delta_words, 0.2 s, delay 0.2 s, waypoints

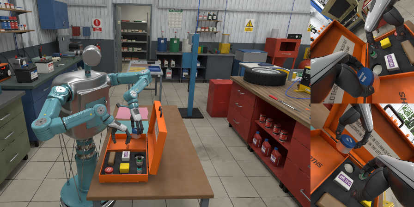R -178 635 1106, 1 100 -1, 100 -1 4, 51, tips 15 14 124, 21 79 126, 4 80 126. L -101 623 1219, 0 100 0, -54 -1 84, 50, tips 17 -14 124, 21 -80 125, 4 -80 126. Base. Camera 1580, 1 34 94, 100 -3 0

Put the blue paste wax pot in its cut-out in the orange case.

R left 42 up 12 near 30 tipaway 0 open 1t500500500i500500500 L right 20 down 30 near 70 cw 1 close 14t501475495i500516498m501509497 B500500500
